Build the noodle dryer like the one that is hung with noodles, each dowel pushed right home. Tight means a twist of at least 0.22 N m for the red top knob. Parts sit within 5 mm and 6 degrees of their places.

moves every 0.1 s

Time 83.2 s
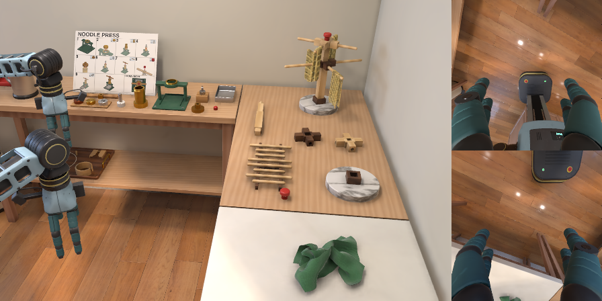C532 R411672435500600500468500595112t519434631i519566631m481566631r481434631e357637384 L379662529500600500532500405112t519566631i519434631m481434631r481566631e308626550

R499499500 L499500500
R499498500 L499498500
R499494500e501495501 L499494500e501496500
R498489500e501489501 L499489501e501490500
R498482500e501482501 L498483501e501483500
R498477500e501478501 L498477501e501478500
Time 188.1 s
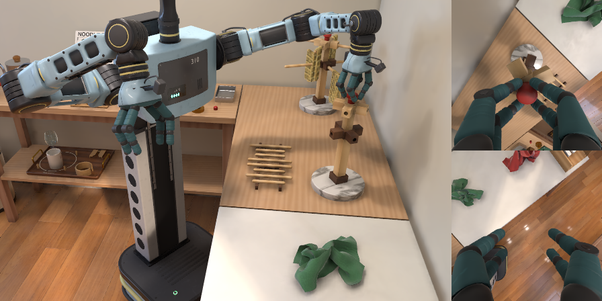C532 R460619444517592465429486431066t519459631i519541631m481541631r481459631e386605479 L598641552500600500416500446011t520512630i519485631m481488630r481514630e569607620

L498500504t500509500i500492500m500490500r500508500
L497500504t499501500i500501500m500501500r500499500
Lt499493498i500510497m500510497r500490497
Lt499486497i500519494m500519494r500482495
Lr500485495
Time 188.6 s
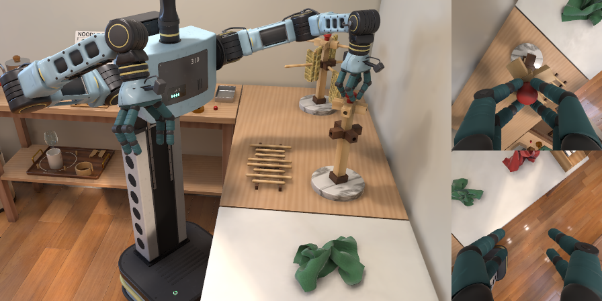C532 R460619444517592465429486431066t519459631i519541631m481541631r481459631e386605479 L597641553500600500416500446009t519512630i519487630m481490630r481511629e569608621

L499500501500501500500t499493498i500510496m500510496r500491497
L500500500500505500500
L501500499500511500500i500510496m500509496
L502500499500521500500t499493497i500511496r500492497
L501500500500531500500m500510496
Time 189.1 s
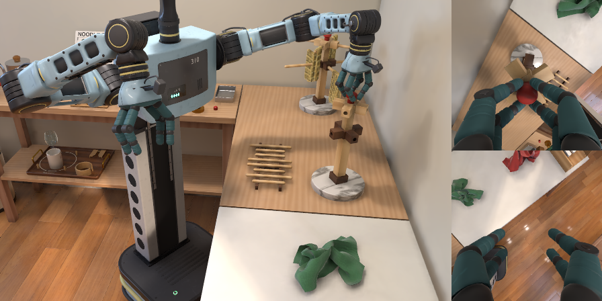C532 R460619444517592465429486431066t519459631i519541631m481541631r481459631e386605479 L598641552500600500409500459008t520511630i519487630m481491629r481511629e569608620

L500500501500539500500t499492497i500513495m500511495r500490496
L500500502500544500500t499491496i500515493m500513494r500487494
L500500501499544500500i500516493
L500500501499540500500
L500499501500531500500e500499498
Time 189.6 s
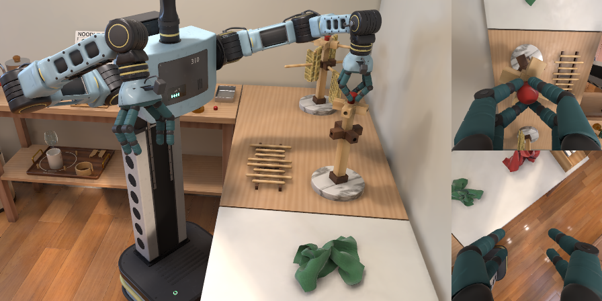C532 R460619444517592465429486431066t519459631i519541631m481541631r481459631e386605479 L598641553500600500401500515005t522509629i519487630m481496628r481509629e570609620

L500499501500522500500
L499499501500513500500
hold
hold
L499499501
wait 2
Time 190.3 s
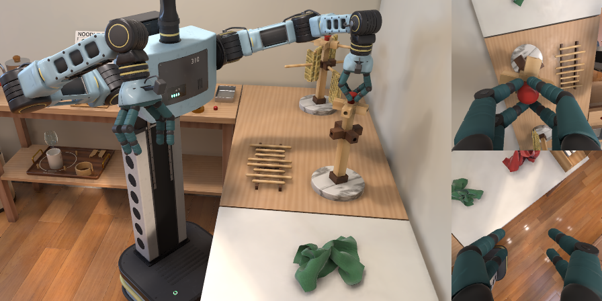C532 R460619444517592465429486431066t519459631i519541631m481541631r481459631e385605479 L598641553500600500404500529004t522507629i519487630m481498627r481510629e570609620

L499499501500506500500
L499499501500512500500
L499499501500519500500
L499499501500523500500
L499499501500522500500
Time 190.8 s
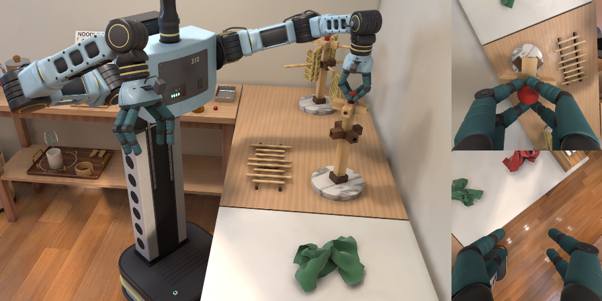C532 R460619444517592465429486431066t519459631i519541631m481541631r481459631e385605479 L598641552500600500412500547001t522505628i519488630m481500626r481511629e570609620

L499499501500517500500
L499499501500511500500
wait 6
L498498501
hold
hold
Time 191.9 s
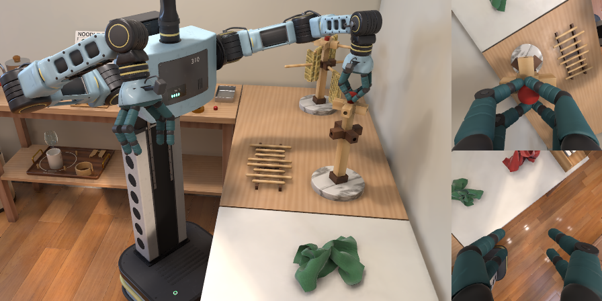C532 R460619444517592465429486431066t519459631i519541631m481541631r481459631e385605479 L598641552500600500418500557000t522503627i519488630m481502625r481512630e570609620

Lt498500500i500512495m500500499r500487495
L498497502500499500500t498507502i500504498m500491503r500496498
L498498502500495500500t498515504i500494501m500480505r500506501
L498498502500488500500t498518504i500490502m500477506r500510502
L498499502500476500500t497519504i500489502m500474506r500510502
L499500502500465500500t498513502m500479504r500507501e499497500
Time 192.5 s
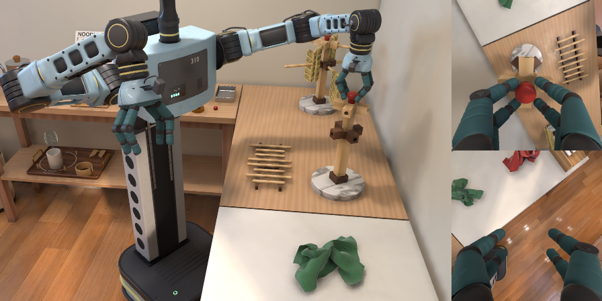C532 R460619444517592465429486431066t519459631i519541631m481541631r481459631e385605479 L598641553500600500409500542027t520522631i519479631m481480631r481521631e570609620

L499500501500456500500t497504500i500497500m500492501r500503500
L498500502500452500500t498499500i500500499m500500499
L497499502500450500500t499497499m500504499
L497499503500452500500i500501500
L498499502500459500500
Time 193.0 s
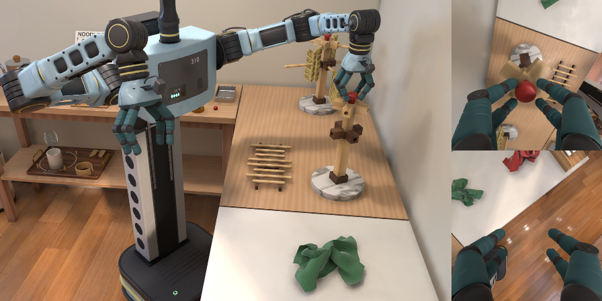C532 R460619444517592465429486431066t519459631i519541631m481541631r481459631e386605479 L597641553500600500403500476028t518522631i519478631m481477631r481522631e569608621

L499500502500468500500t500495500i500504500m500505500r500495500
L499500501500480500500i500505500
Li500505500m500504500r500495500
Lt500495500i500502500m500504500r500495500
Lt500495500i500499500m500504500r500495500
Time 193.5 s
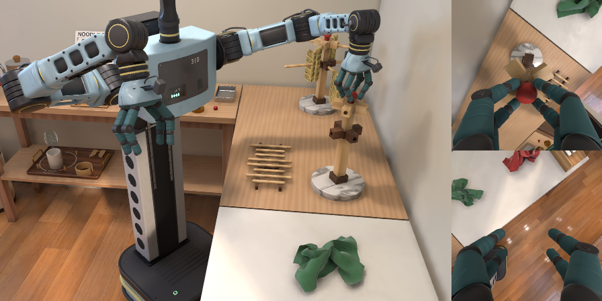C532 R460619444517592465429486431066t519459631i519541631m481541631r481459631e386605479 L597641553500600500411500455018t518517631i519482631m481482631r481517631e569608621

Lt500495500m500504500r500495500
Lt500495500m500504500r500495500
Lt501500500m500499500r500495500
Lt500501500m500499500r500495500
Lr500495500
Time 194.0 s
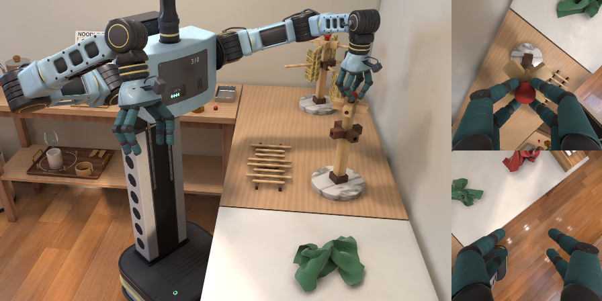C532 R460619444517592465429486431066t519459631i519541631m481541631r481459631e386605479 L597641553500600500411500455018t519514631i519480631m481483631r481510631e569608621

Lr500494500
Lt500499500i500501500m500501500r500496500
Lt500494498i500508498m500508498r500493497
Lt500490496i500515495m500514495r500488493
L499500501500501499500t500488495i500519493m500518492r500483490
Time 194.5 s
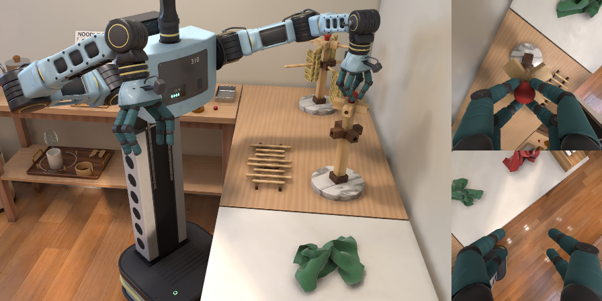C532 R460619444517592465429486431066t519459631i519541631m481541631r481459631e386605479 L597641553500600500411500455014t519511630i519482631m481488630r481505630e569608621

L500500500500504499500t500493497i500513495m500509496r500490494
L501499499500509500500m500505498r500493497
L501499499500517500500r500495498
L501499500500524500500i500513495
L500499501500531500500e500499498
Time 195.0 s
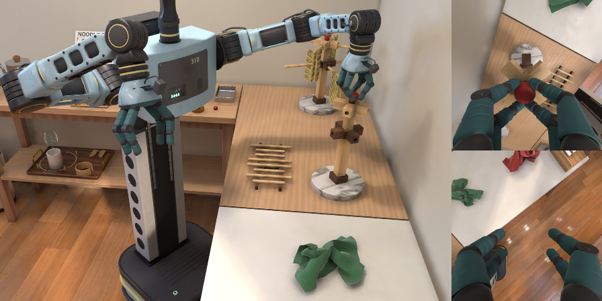C532 R460619444517592465429486431066t519459631i519541631m481541631r481459631e386605479 L598641553500600500404500473012t520510630i519482631m481491629r481504630e569608620

L500499501500535500500t499493497i500515494m500505498r500492496
L500500501500535500500i500517493m500506497r500489494
L500500501500532500500t498493497m500509496r500486493
L500500501500525500500m500508496
L500500501500518500500i500515494r500486492
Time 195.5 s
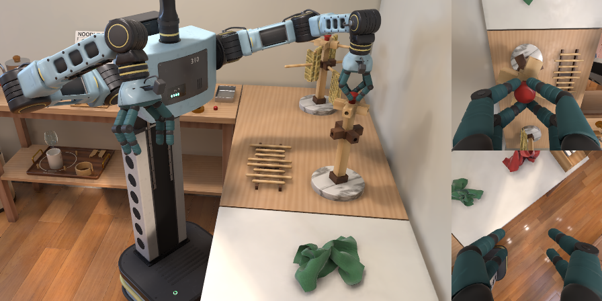C532 R460619444517592465429486431066t519459631i519541631m481541631r481459631e386605479 L598641553500600500401500516007t520506629i519483630m481494628r481505630e569608620

Li500516494
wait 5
L500501501
hold
L501501501
hold
hold
hold
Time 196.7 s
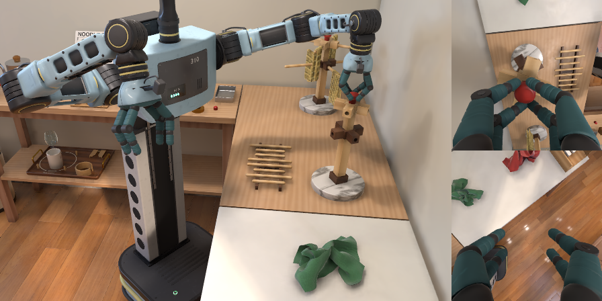C532 R460619444517592465429486431066t519459631i519541631m481541631r481459631e386605479 L598641553500600500402500521007t521506628i519483630m481495627r481506630e570609620

L500501501500505500500
L500501501500509500500
L500501501500514500500
L500501501500516501500
L500501501500515501500
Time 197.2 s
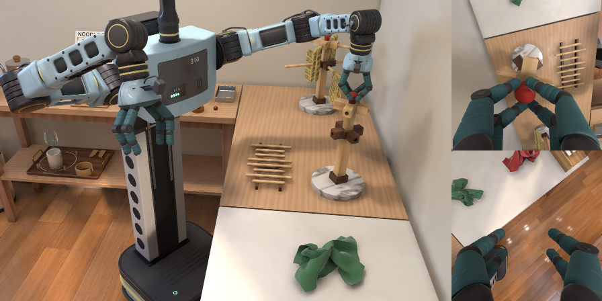C532 R460619444517592465429486431066t519459631i519541631m481541631r481459631e386605479 L598641553500600500406500534006t521505628i519483630m481496627r481507630e570609620

L500501501500512500500
L500501501500508500500
hold
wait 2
Lt498498498i500515494r500485492
L500499500t498504501i500508497m500496501r500494497
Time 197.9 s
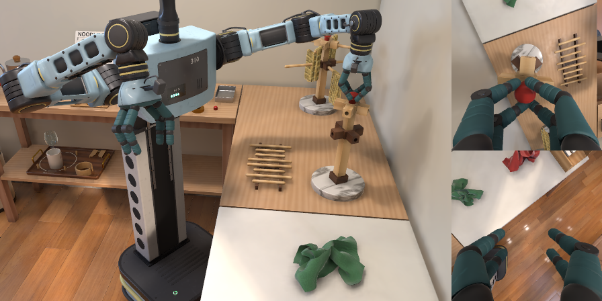C532 R460619444517592465429486431066t519459631i519541631m481541631r481459631e386605479 L598641553500600500409500541005t522504628i519483630m481497627r481507630e570609620

L500492501t498517503i500495500m500482503r500512500
L498483501500500499500t498524504i500485501m500471505r500524501
L492475501497493496500t498525503i500483501m500470504r500524501
L482471502495482494500t498504501i500502501m500495502r500503501e496488511
L466474503493468494500t499492500i500509500m500507500
